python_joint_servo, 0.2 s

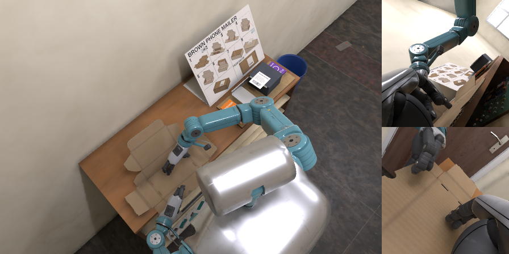R joints 57 32 -73 101 73 -54 -30, 416 -28 14, 5 3 -100, 4 100 4, 96, tips 14 -14 122, 21 106 124, 4 105 125. L joints -18 16 -11 114 94 -49 -88, 307 46 4, 30 -66 -68, -29 62 -73, 30, tips 17 -16 107, 16 -78 108, 6 -44 74. Torso joints 334. Base. Camera -9 198 1223, 38 -29 -88, -69 -72 -6
right.servo_j([0.992, 0.561, -1.273, 1.756, 1.281, -0.948, -0.530])
right.gripper.move(0.096)
right.move_thumb(0.014, -0.014, 0.122)
right.move_index(0.021, 0.106, 0.124)
right.move_middle(0.004, 0.105, 0.125)
left.servo_j([-0.310, 0.281, -0.193, 1.984, 1.646, -0.851, -1.543])
left.gripper.move(0.030)
left.move_thumb(0.017, -0.016, 0.107)
left.move_index(0.016, -0.078, 0.108)
left.move_middle(0.006, -0.044, 0.074)
torso.move(0.334)
base.move(0.000, 0.000, 0.000)

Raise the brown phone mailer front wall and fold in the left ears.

right.servo_j([0.984, 0.550, -1.285, 1.727, 1.277, -0.949, -0.543])
right.move_thumb(0.016, -0.012, 0.123)
right.move_middle(0.005, 0.107, 0.126)
left.servo_j([-0.282, 0.301, -0.201, 1.992, 1.646, -0.874, -1.510])
left.move_thumb(0.016, -0.016, 0.107)
